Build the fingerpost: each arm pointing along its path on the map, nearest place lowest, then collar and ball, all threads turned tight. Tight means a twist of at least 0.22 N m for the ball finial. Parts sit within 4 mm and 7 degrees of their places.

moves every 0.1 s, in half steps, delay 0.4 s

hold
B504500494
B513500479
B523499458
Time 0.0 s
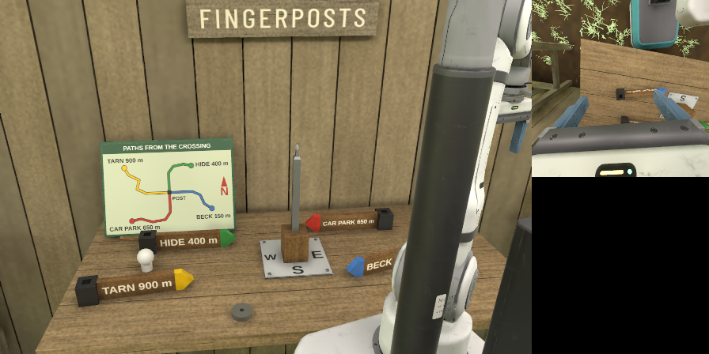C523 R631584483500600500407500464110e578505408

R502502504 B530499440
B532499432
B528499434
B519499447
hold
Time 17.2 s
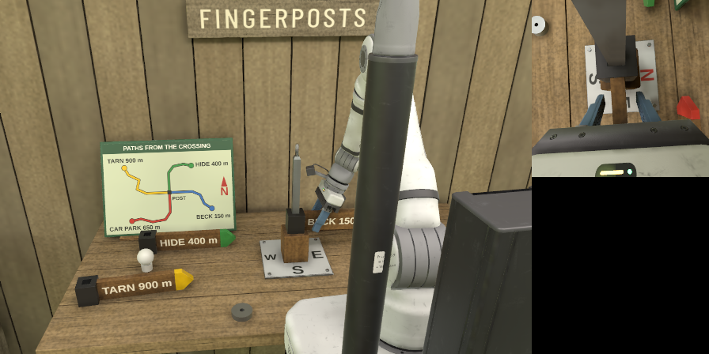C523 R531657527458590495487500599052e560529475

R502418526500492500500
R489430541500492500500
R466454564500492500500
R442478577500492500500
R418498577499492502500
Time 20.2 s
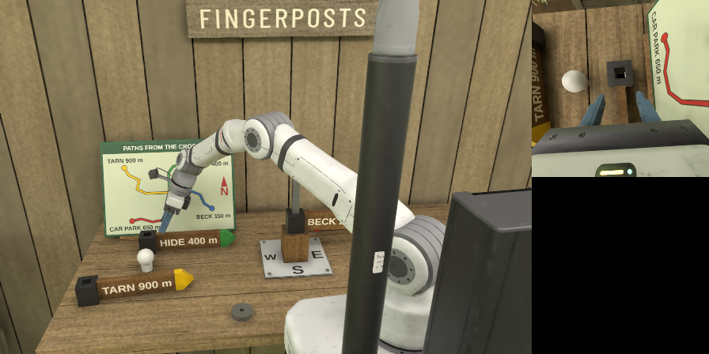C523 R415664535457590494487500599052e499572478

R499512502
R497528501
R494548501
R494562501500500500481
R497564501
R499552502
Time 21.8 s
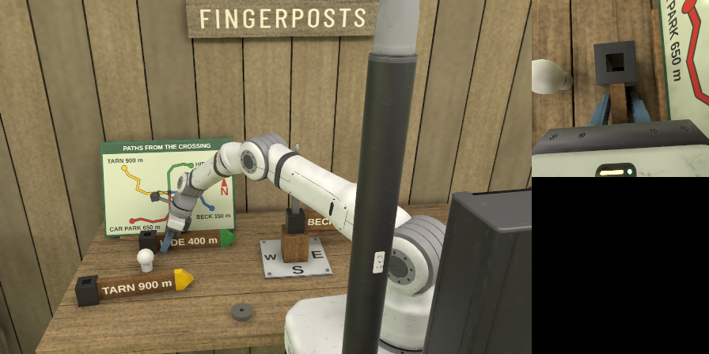C523 R414683535456590494487500599033e497585480

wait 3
R504488501500498500500
R509472501500494500500
R525448503500488500500
R542430502501478498500
R561410503501468498500
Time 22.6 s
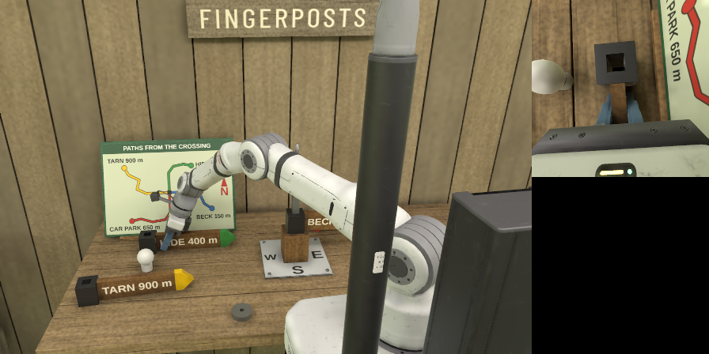C523 R414683535456590494487500599018e497585480

R574398502500460500500
R582392501500458500500
R583394496498456499500
R583396492498454499500
R583396492500452500500
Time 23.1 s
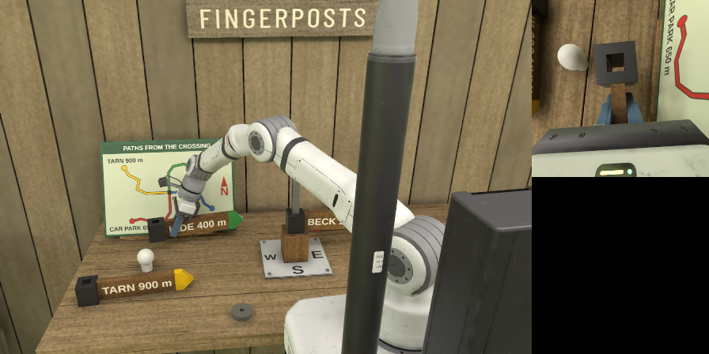C523 R424668536459590487468500595018e501574481

R586394492500452500500
R585394490501452498500
R586394492501454498500
R586394492500452500500
R586396492498452499500
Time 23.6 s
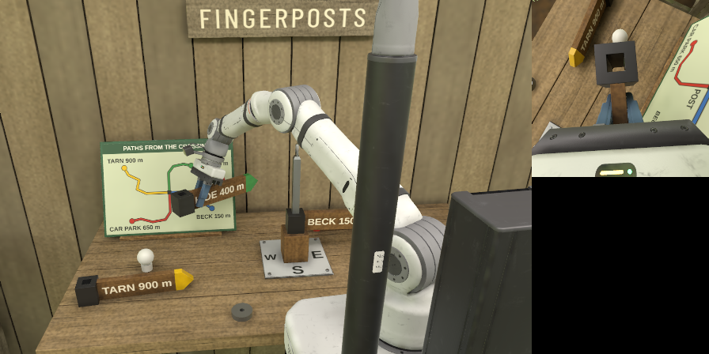C523 R443645535466590472436500577018e513557481

R585396493498452499500
R585396493500452500500
R587396494500452500500
R584398498501454498500
R578404503501456498500
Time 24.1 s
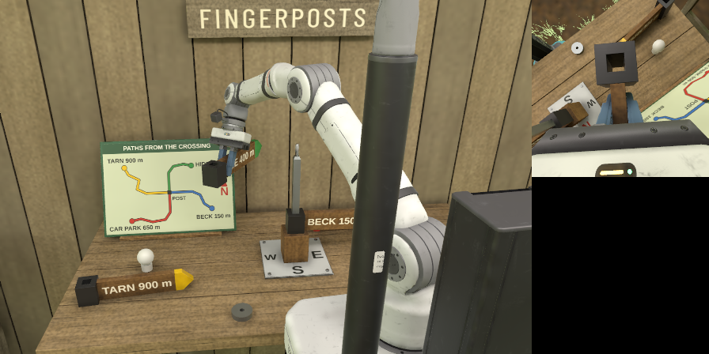C523 R467617533483590460408500540018e523545479

R567418505500462500500
R557434505500470500500
R544456506500482500500
R532474503501490498500
R518488503
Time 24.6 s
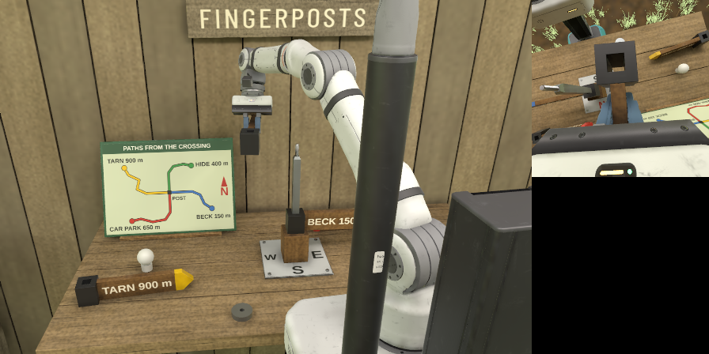C523 R488592533500590457400500500018e530537475

R507492500500498500500
hold
hold
hold
hold
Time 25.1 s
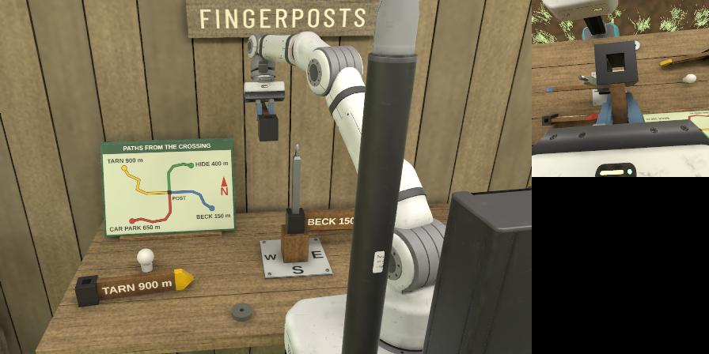C523 R496585534505590458401500488018e534535475

R499496497
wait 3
R519494501
R535494502
R551494504
R557496503
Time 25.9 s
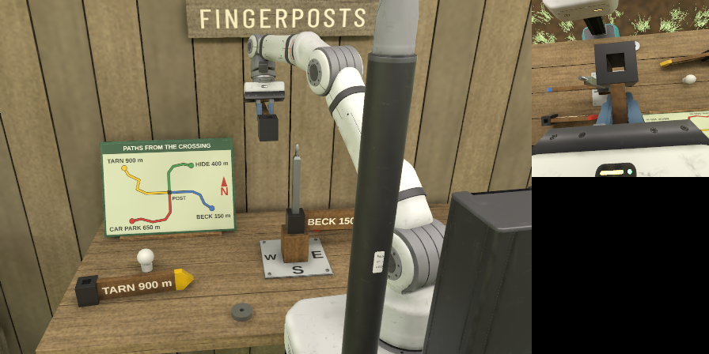C523 R496585534505590457401500487018e534535475

R560498505501502498500
R558500504
R548508504
R535516502502500501500
R519530501
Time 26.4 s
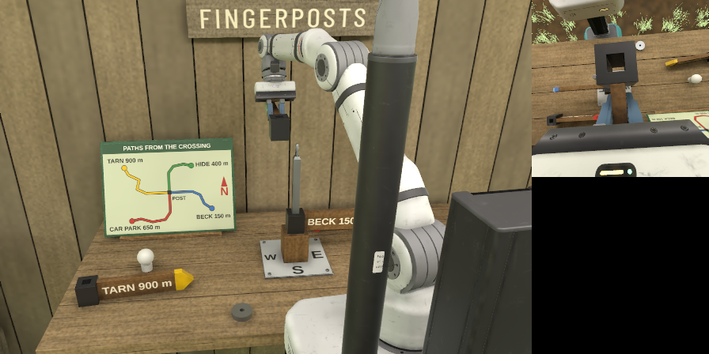C523 R505585535505590457401500487018e538532474

R506538499
R500538500
R500532500
R500526500
R501524498
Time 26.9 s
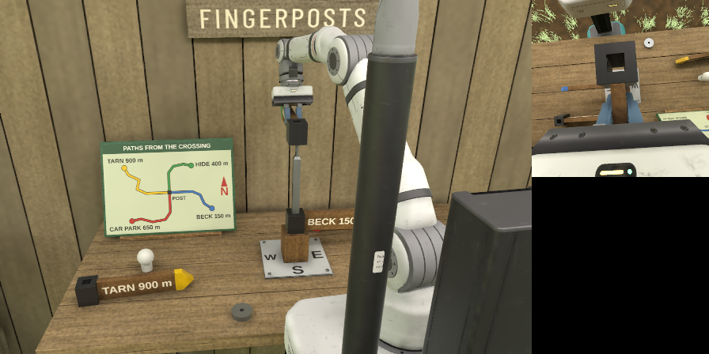C523 R516590536505591458401500488018e543529472

R500524500
R501524498
R498528499
R498524499
R498514499
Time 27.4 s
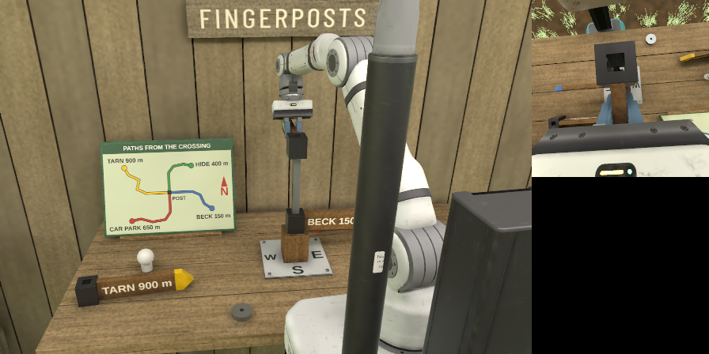C523 R516598536505591458401500488018e543530474

hold
hold
hold
R500508500
R503524499
